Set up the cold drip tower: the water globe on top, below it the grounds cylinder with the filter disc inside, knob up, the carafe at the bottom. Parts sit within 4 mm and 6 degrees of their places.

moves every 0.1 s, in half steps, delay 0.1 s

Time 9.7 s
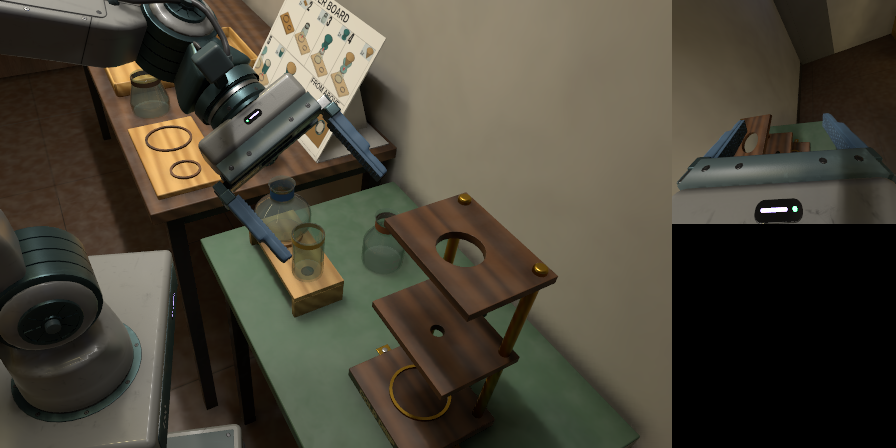C542 R505585347569551448428539443110e389535336

hold
B495500500
B482500500
B466500500
B454500500
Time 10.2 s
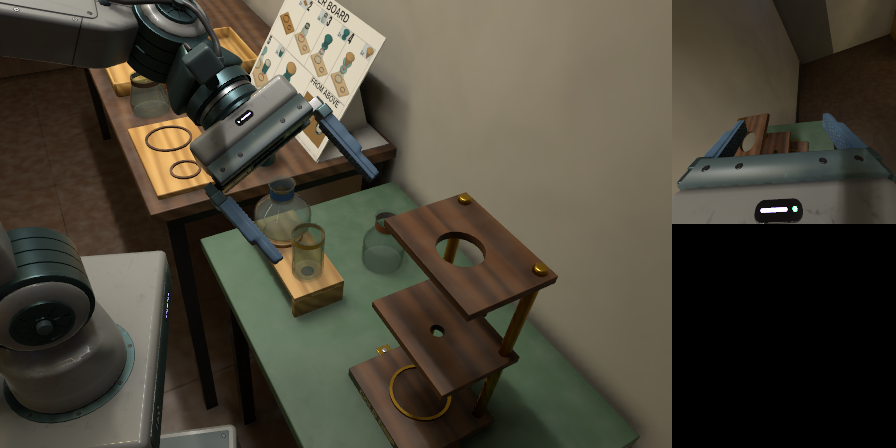C542 R501585347568551448428539443110e387535336

B449500500
B452500500
B462500500
B478500500
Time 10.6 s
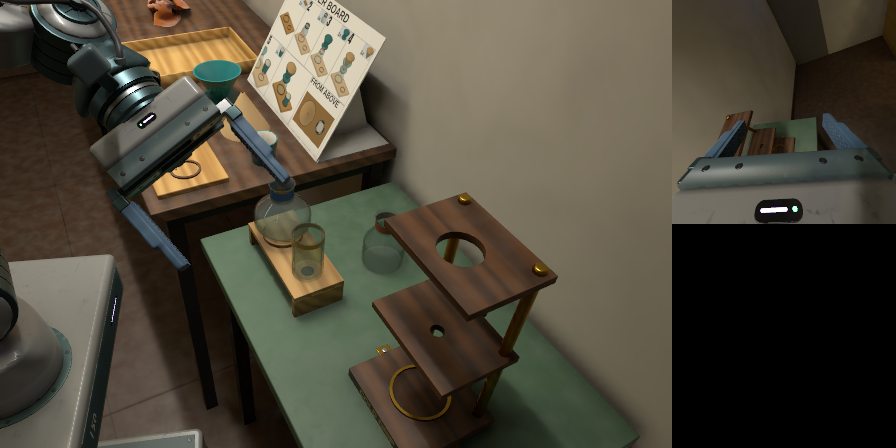C542 R480585343569551448428540443110e367535333

hold
hold
hold
hold
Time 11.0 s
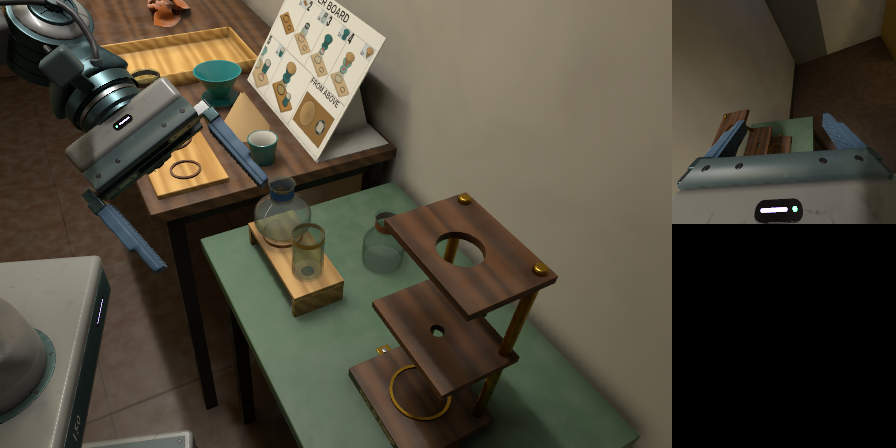C542 R477585343569551448428539443110e361535332

hold
hold
hold
R501502504502500500500
R506508515506500499500
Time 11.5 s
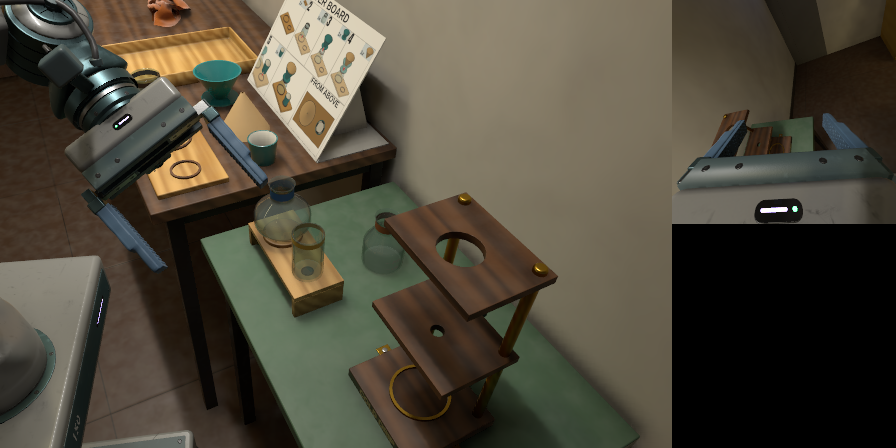C542 R477585343569551448428539443110e361535332

R509516530514498498500e508494513
R515526547523498498500e511492520
R518534564533498497500e518490525
R523542583541498499500e525488531
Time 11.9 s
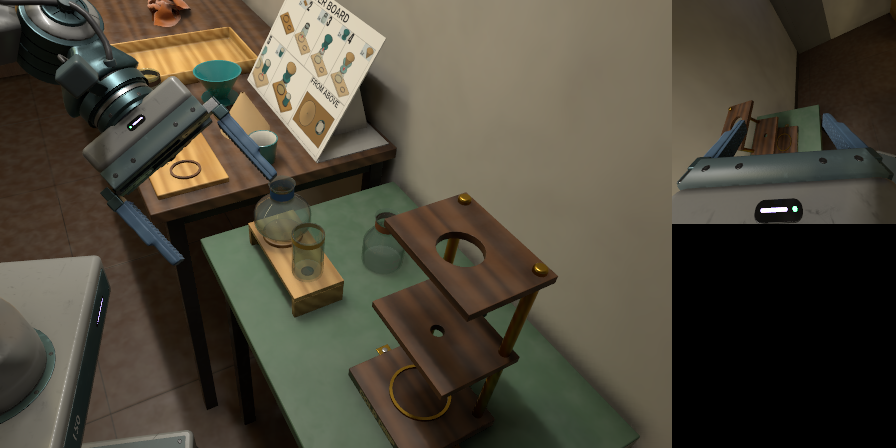C542 R479589351570556455429547448110e363534334

R524548599549500500500e531484535
R524552615559502500500e538484539
R523556630569504501500e544484540
R523558644578510505500e552486543
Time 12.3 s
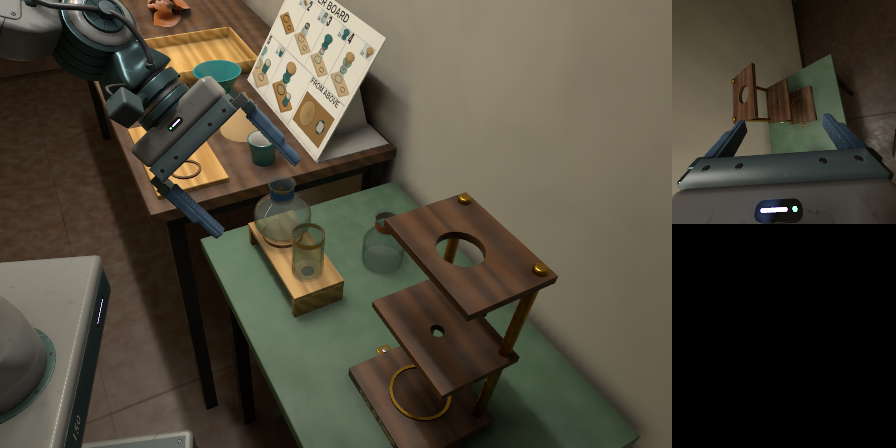C542 R484600372570568478429564471110e370531342

R521554655586514510500e560488544
R522548664593520513500e566490541
R521536666601526517500e573492538
R526524662608534522500e579496535
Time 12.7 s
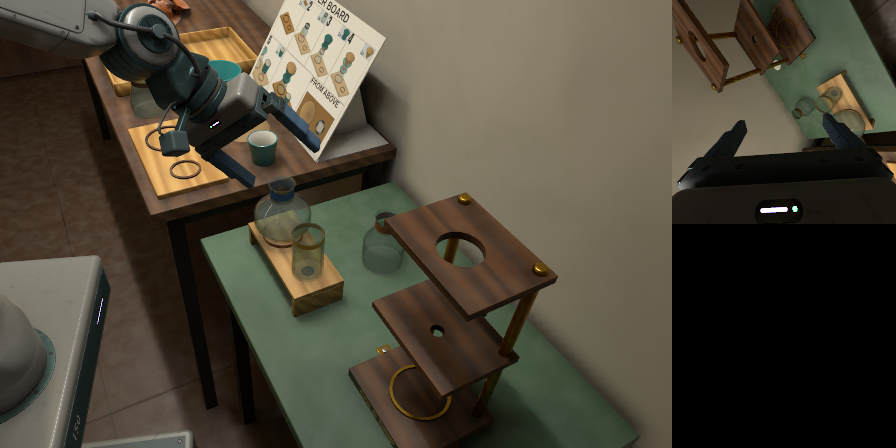C542 R489611405564575516424560523110e383528351

R531506655613540527500
R540490640616546531500
R551474622620552536500
R552466604623556541500e597516512
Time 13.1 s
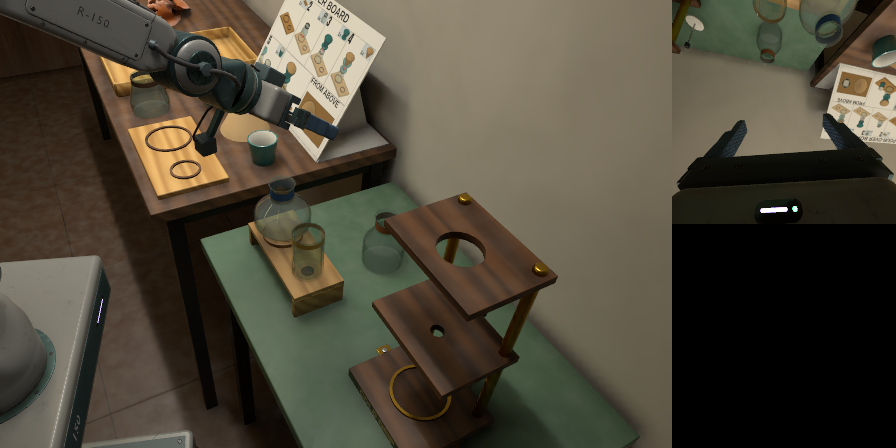C542 R496611436562559552435502576110e400528357

R537462593626556547500e597520502
R522458575627556555500e590522495
R509458558624552557500e584524494
R509462530620554558500e579526489
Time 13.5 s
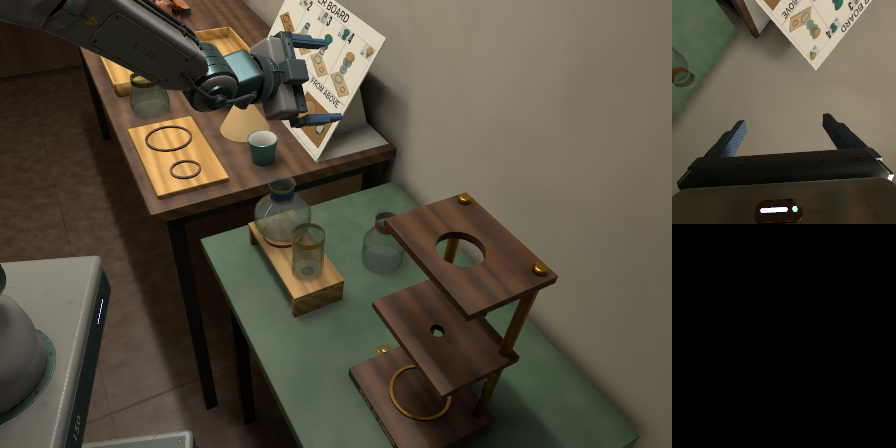C542 R503603454572529564483419556110e420532359

R514466502616556560500e576530484
R517470485610556559500e570532479
R516474476604554558500e564532480
R515482468596554554500e556530479
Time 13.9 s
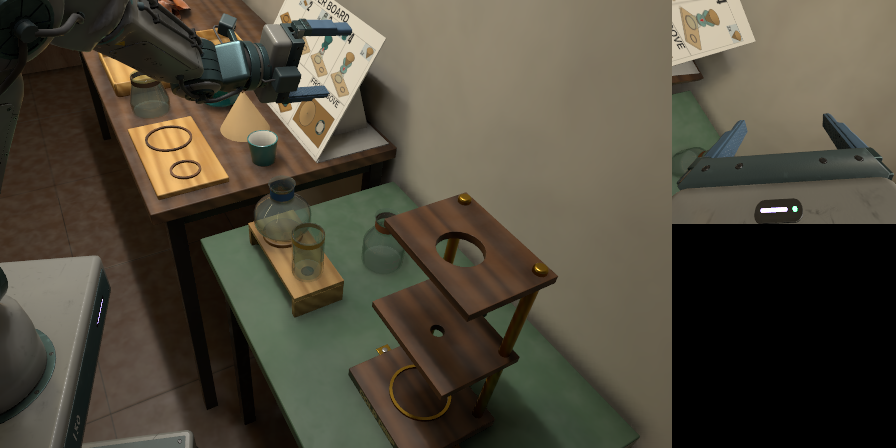C542 R506596454587516547531408474110e435537356

R513490458587554551500e552530478
R513500445577554547500e546530477
R512508437566554541500e540528476
R506514436553552537500e536526480
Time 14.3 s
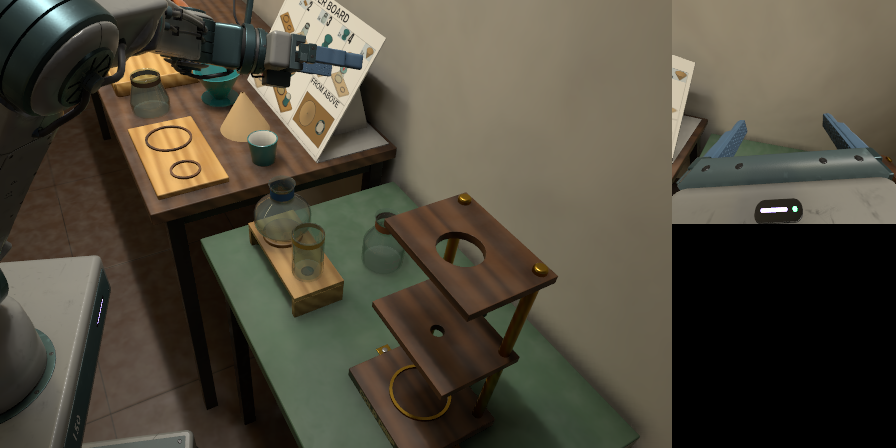C542 R509594444593528523534457416110e446544350

R500516441543548533500e530524481
R494516448536542528500e525520484
R493514458527534523500e521516485
R491510466519526517500e516512488
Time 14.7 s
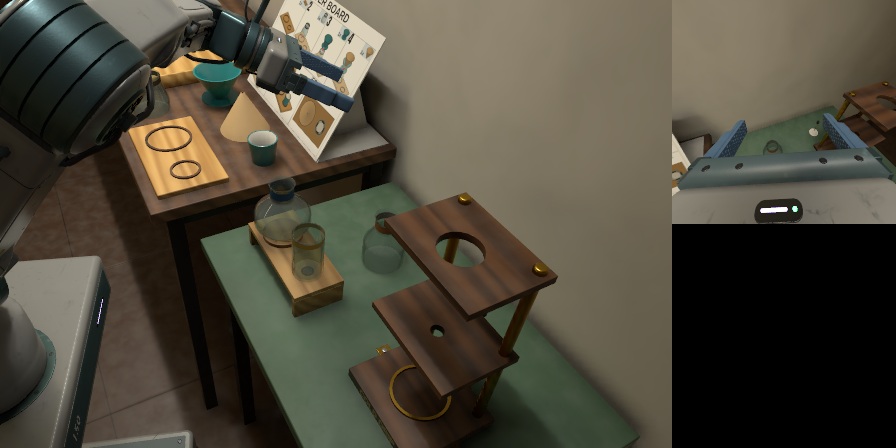C542 R509598432589545503508491401110e453549346

R494508477514520512500e510510491
R496504485507512507500e505506497
R497502495501504504500
hold
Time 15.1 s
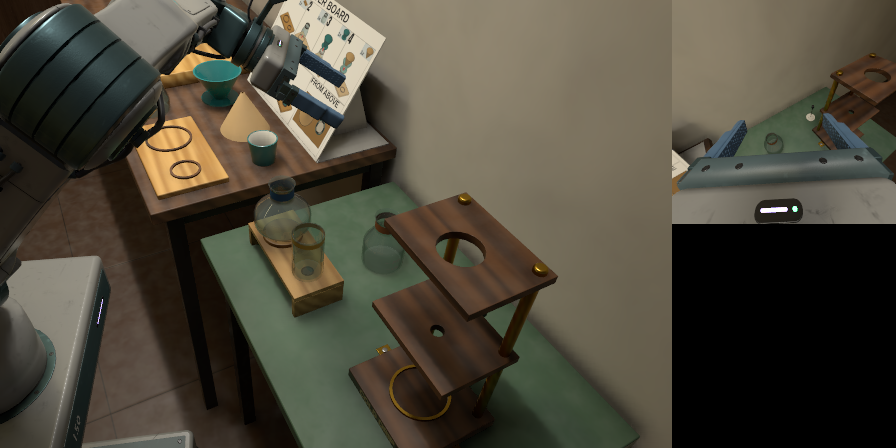C542 R508599428585553497496500400110e455551343

R500500500500500500500
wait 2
R509508497500504500500
R521520495500510502500
R538540492501516504500
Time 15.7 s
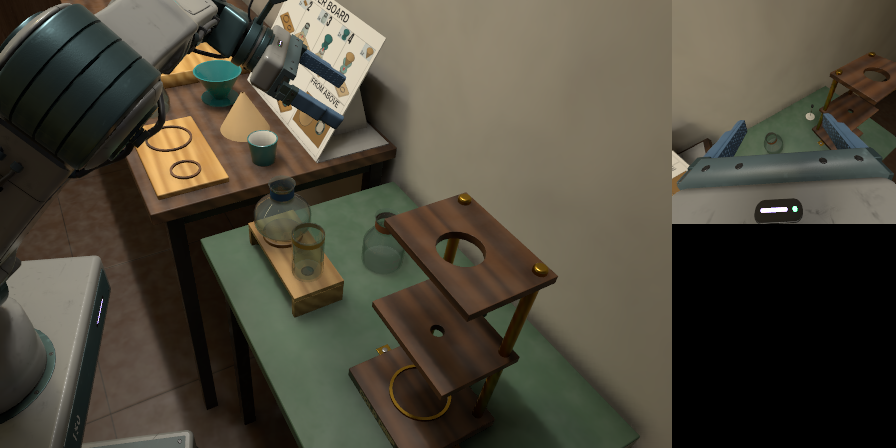C542 R508599428585553496495500400110e455551344

R552554490501524504500
R565568486501530506500e548546540
R571576487501532506489e554558543
R576580484503534507500
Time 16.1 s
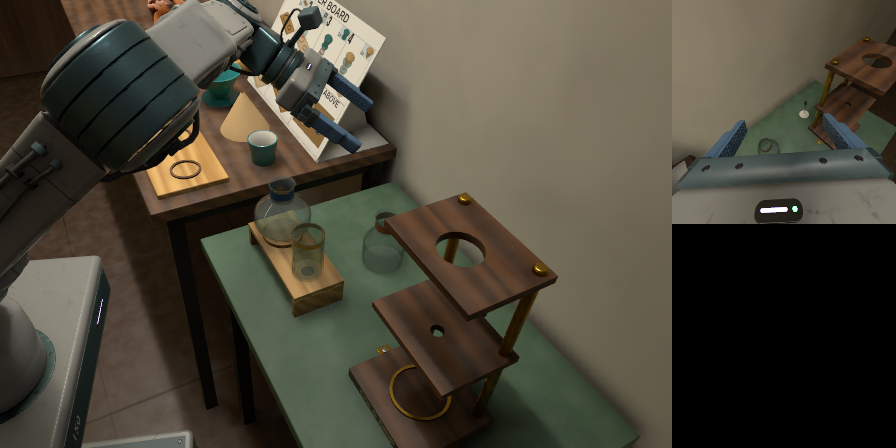C542 R518610426581556482479500402110e462557351

R574578484503534507460
R574578484503534505464
R572578480502534500486
R571578475498534498500
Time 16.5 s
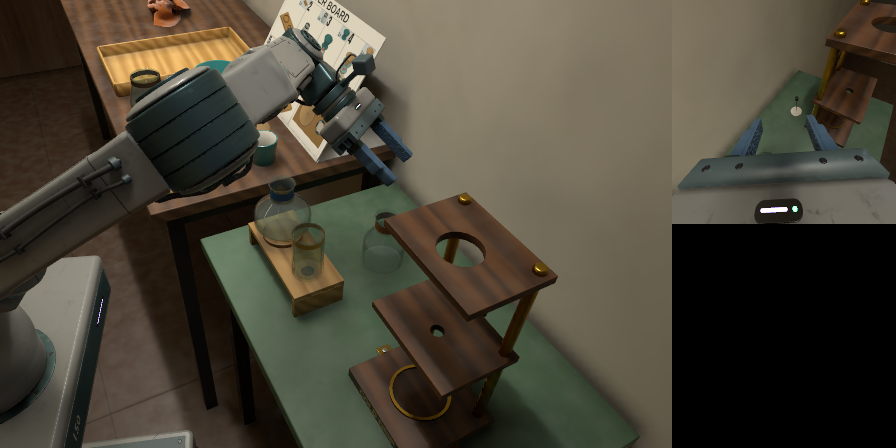C542 R534627423571560464455500411063e472571360

R568576471497536493496
R566572466494536489500e527580547
R561566461490534488500e522582548
R555562460488532488500
